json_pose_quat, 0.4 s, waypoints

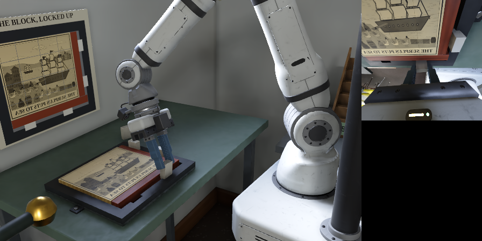R 318 248 54, -42 5 -90, 9 -99 -10, 29. Base. Camera -201 803 461, 60 -71 -37, -78 -63 -4
{"arm": {"position": [0.318, 0.248, 0.054], "rotation": [0.040, -0.974, -0.054, 0.215], "gripper": 0.029}, "base": [0.000, 0.000, 0.000]}

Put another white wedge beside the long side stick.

{"arm": {"position": [0.318, 0.251, 0.045], "rotation": [-0.009, -0.976, -0.044, 0.214], "gripper": 0.020}}
